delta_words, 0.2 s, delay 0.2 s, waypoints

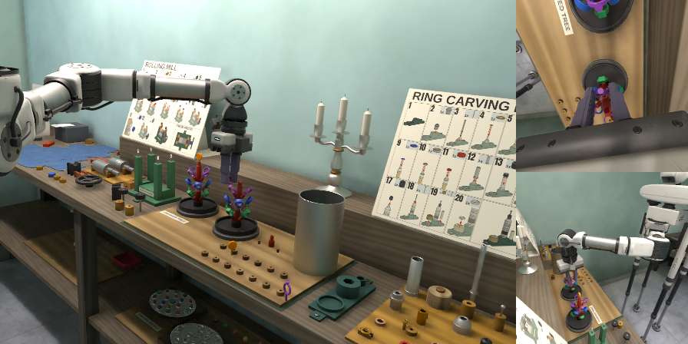R -54 319 1071, -3 100 -6, 63 7 78, 23. Camera 461, 2 27 96, 100 -7 0

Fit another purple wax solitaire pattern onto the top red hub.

R right 3 down 4 near 3 ccw 1 close 1
